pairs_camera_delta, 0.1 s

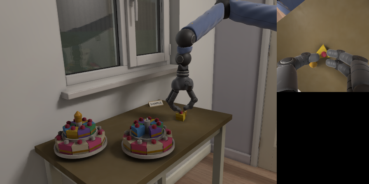R 221 93 1152, 2 97 25, -98 6 -18, 18, tips 0 -21 158, 15 20 160, -15 19 160. Base. Camera 441, -4 -97 -25

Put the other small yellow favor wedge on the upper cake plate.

position x=+0 y=+13 z=+3 grip=-9 thumb thumb_x=+0 thumb_y=+5 thumb_z=+0 index index_x=+0 index_y=-5 index_z=+0 middle middle_x=+0 middle_y=-4 middle_z=+0 | base forward=+0 left=+0 turn_left=+0.0
